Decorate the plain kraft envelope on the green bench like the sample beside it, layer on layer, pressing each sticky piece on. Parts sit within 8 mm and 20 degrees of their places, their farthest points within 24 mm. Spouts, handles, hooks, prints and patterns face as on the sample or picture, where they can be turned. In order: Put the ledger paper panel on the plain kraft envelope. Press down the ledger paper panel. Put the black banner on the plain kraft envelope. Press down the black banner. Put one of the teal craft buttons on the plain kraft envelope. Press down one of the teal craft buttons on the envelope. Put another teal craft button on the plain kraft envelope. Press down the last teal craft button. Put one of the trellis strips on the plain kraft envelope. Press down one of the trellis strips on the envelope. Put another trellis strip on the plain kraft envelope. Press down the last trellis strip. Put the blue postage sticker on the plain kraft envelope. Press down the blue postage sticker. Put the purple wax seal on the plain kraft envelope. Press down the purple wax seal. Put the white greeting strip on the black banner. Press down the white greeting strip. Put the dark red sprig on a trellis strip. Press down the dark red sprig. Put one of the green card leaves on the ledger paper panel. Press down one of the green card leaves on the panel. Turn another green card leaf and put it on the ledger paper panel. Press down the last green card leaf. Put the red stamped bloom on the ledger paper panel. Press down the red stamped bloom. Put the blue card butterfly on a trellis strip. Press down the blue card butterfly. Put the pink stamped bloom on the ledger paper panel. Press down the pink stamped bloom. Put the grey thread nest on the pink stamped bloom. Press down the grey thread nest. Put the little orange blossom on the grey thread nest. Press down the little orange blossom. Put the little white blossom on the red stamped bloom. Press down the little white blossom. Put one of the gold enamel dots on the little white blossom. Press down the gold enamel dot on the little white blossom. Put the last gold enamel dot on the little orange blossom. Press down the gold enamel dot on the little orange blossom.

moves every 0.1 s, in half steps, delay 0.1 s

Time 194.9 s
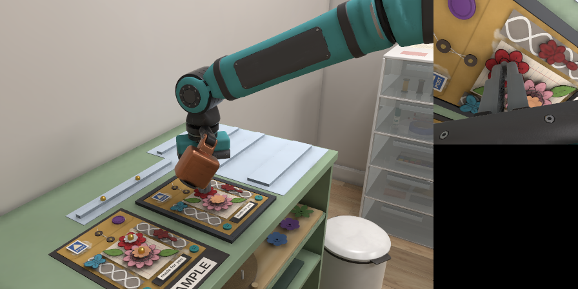C525 R488621451500600500598500519005

R490462503500512500500
R476456508500522500500
R451464518500534500500
R427474529500540500500
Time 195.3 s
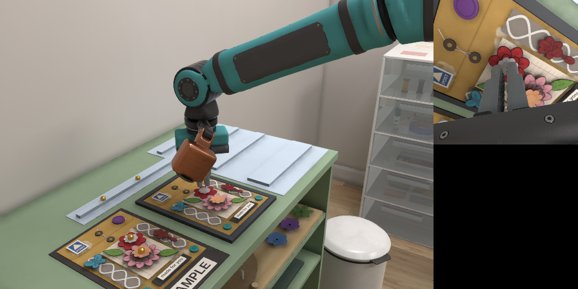C525 R486617452500600500599500513005

R407482539500544500500
R392490545500544500500
R384494548500546500500
R381498548500546500500
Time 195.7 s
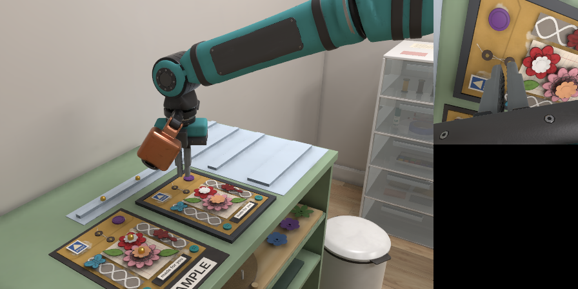C525 R472614457500600499600500490005

R389502545501546502500
R400504539501544502500
R418506533501544502500
R433506527501544502500
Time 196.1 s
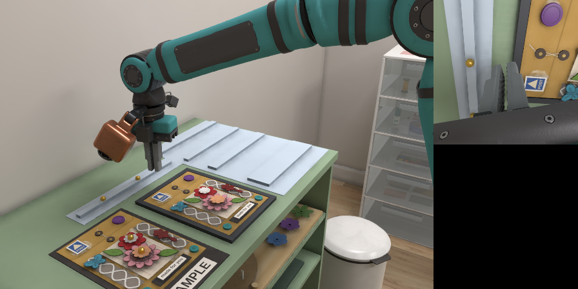C525 R457615464500600499595499469005

R451506518501540502500
R468506511500536500500
R482502506500524500500
R492500503500514500500
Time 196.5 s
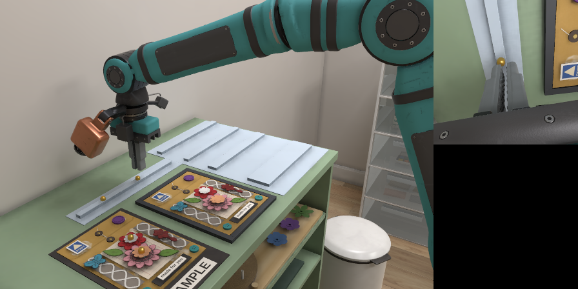C525 R448616467500600500586500449005

hold
hold
hold
hold
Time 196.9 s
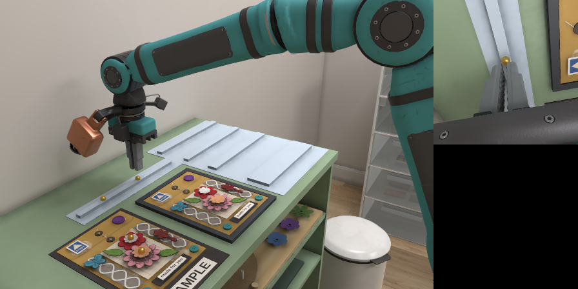C525 R446616468500600499583499444005

R502508499500500500517
R502520499
R502530499
R502532499
R502526499
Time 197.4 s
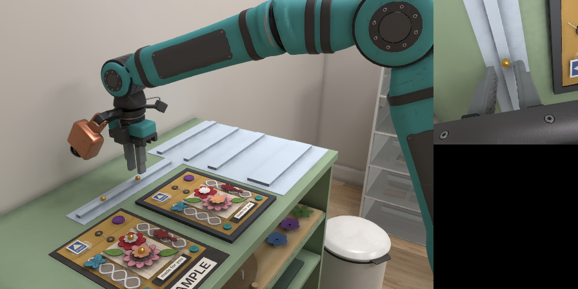C525 R446618468500600499583499444022

R502520499
R502512499
hold
hold
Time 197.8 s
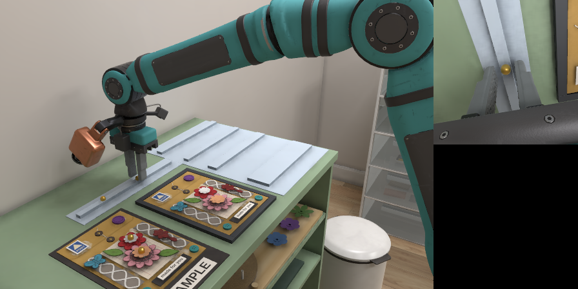C525 R446622468500600499583499444022

hold
hold
R502498499501500502486
hold
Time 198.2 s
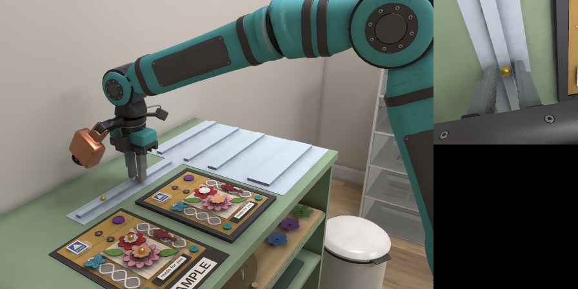C525 R446623468500600499583499444021

hold
R502496499500500500500
R502492499500500500497
R502486499
R511476494
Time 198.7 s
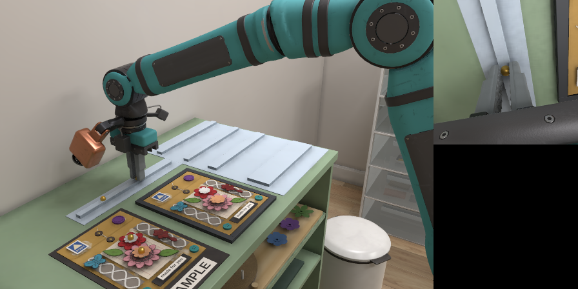C525 R446623468500600500583500444011

R526466488
R550460480
R576460469
R604468458
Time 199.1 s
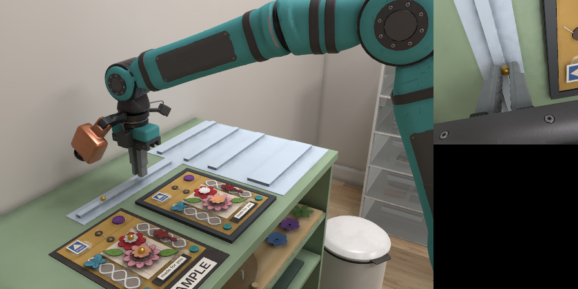C525 R449619466500600500583500444011

R624474448
R631484445
R630492447
R616500452
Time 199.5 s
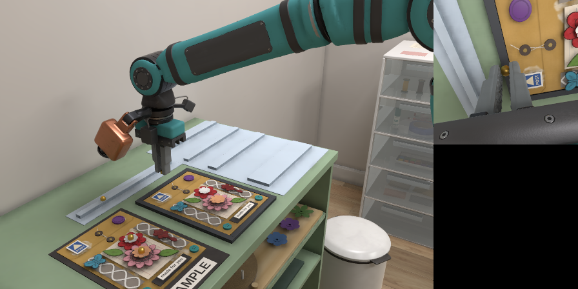C525 R466615460499600500583500444011

R601506458
R581512468
R561514475
R544514482
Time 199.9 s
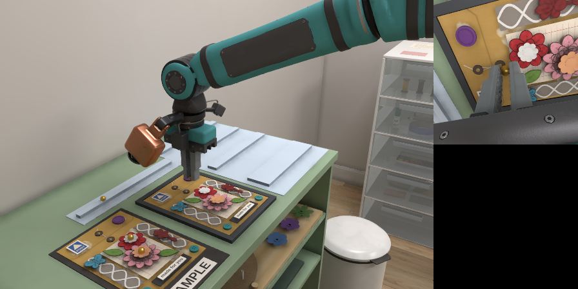C525 R482616453499600500583500444011

R528512487
R517508493
hold
hold
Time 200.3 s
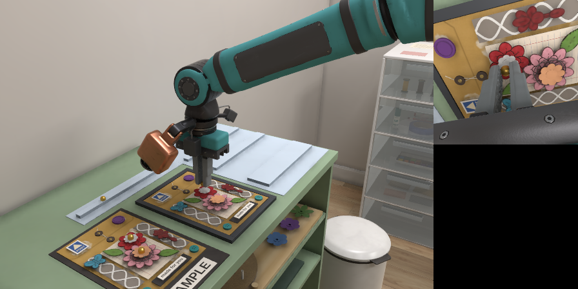C525 R487618451500600500583500444011

hold
hold
R502504499
R502510499
R502512499
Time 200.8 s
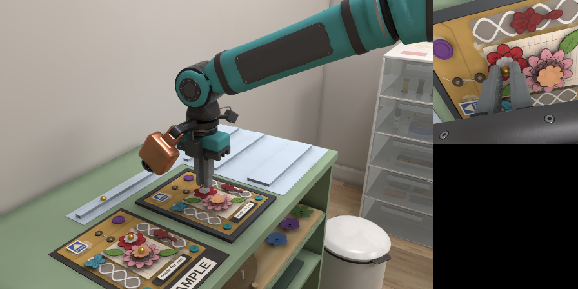C525 R488619451500600500583500444011

R502512499
R502508499
R502506499
hold
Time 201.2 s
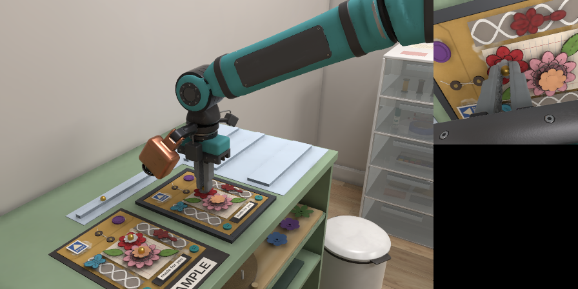C525 R488621451500600500583500444011

hold
hold
hold
R502498499500500500505
hold
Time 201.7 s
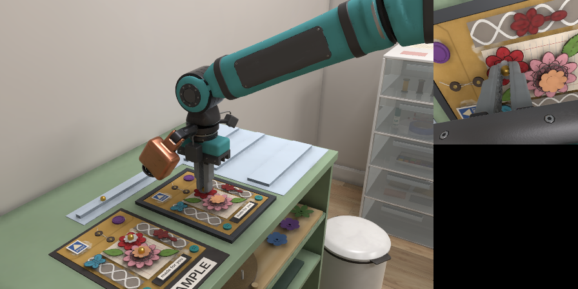C525 R488621451500600500583500444011

hold
hold
R502492499
R502482499
R502478499
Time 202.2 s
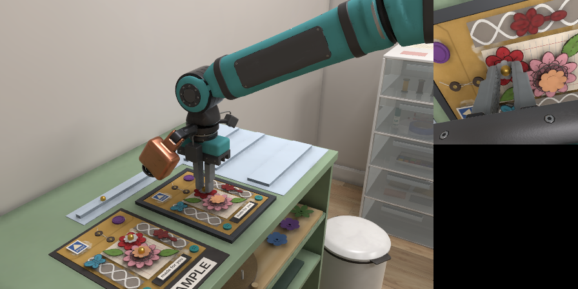C525 R488621451500600500583500444016

hold
hold
hold
hold
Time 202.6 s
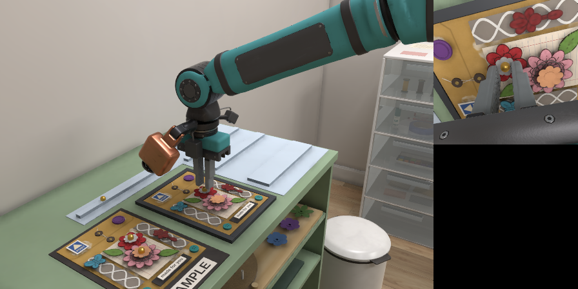C525 R488619451500600500583500444016

R502496499500500500492
hold
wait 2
R502500499
R502504499
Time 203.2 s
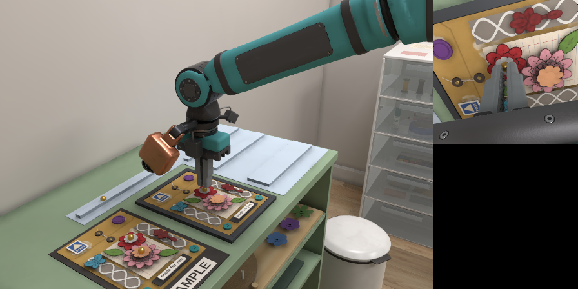C525 R488618451500600500583500444005

R502508499
R502510499
R502510499
hold
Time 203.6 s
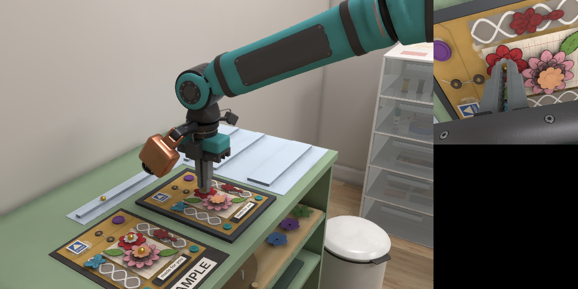C525 R488620451500600500583500444005

hold
R502506499
hold
hold
R502492499
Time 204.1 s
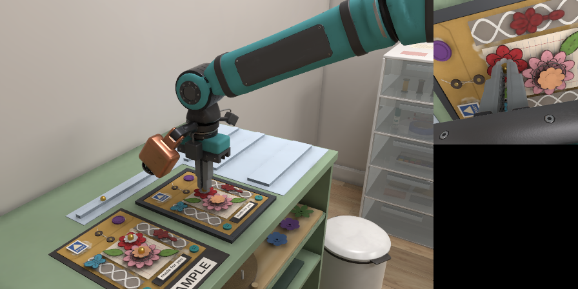C525 R488620451500600500583500444005

R500478500
R489468498
R472464496
R445470493
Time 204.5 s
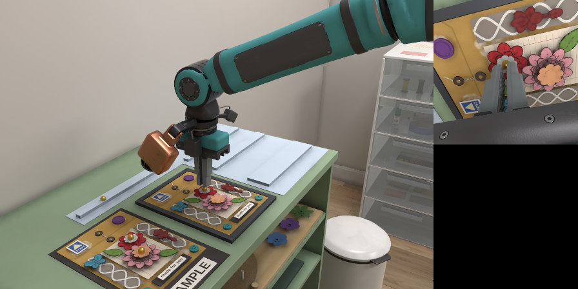C525 R487617451500600500583500444005

R420478489
R394484488
R379490488
R369494485
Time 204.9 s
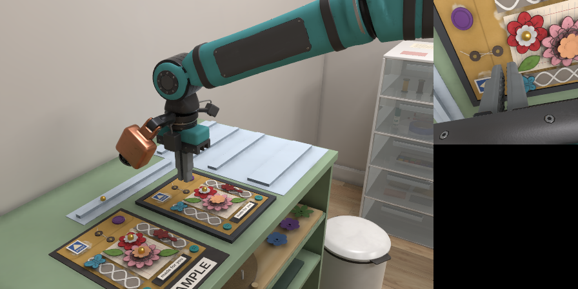C525 R475614449500600500583500444005

R367498484
R364500484
R367500484
R375502485
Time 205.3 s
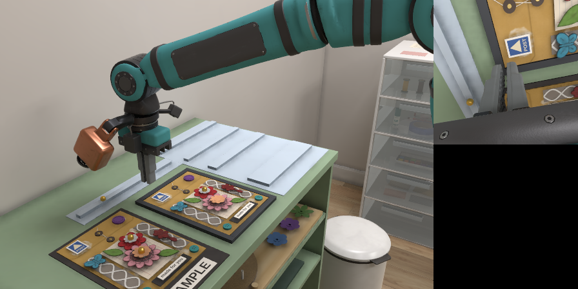C525 R454614447500600500583500444005

R386506487
R404508489
R424510491
R448508494
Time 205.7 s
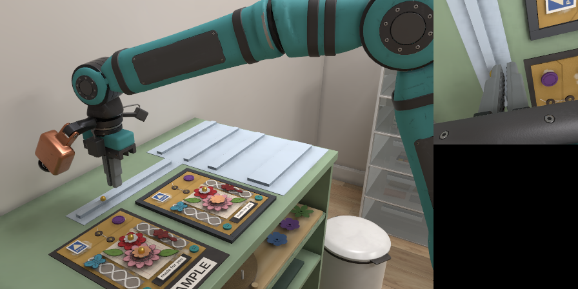C525 R437615446500600500583499444005

R466506495
R480502497
R492500499
hold
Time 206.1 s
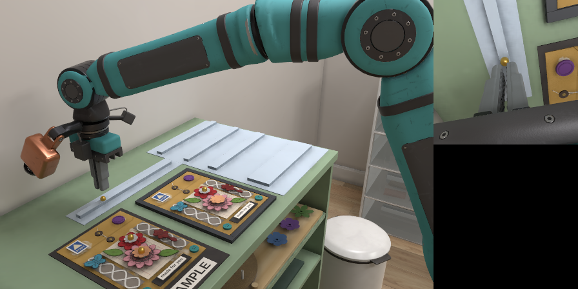C525 R431616445500600500583500444005

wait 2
R503508500500500500518
R503520500
R502530499
R502532499
